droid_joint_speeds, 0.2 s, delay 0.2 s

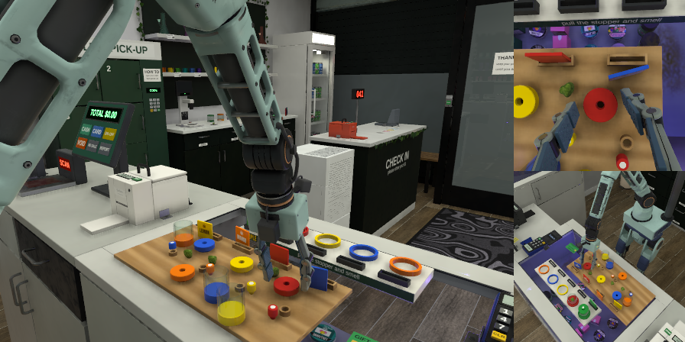R joints 24 30 30 114 -24 25 6, 549 24 46, 28 8 -96, 26 -96 0, 67. Torso joints 432. Base. Camera 53 -353 420, 72 65 -25, 67 -74 -1

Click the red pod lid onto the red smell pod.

[0.00, 0.00, 0.00, 0.01, 0.00, -0.01, 0.00, 0.51, 0.000, 0.000, 0.000, 0.00]
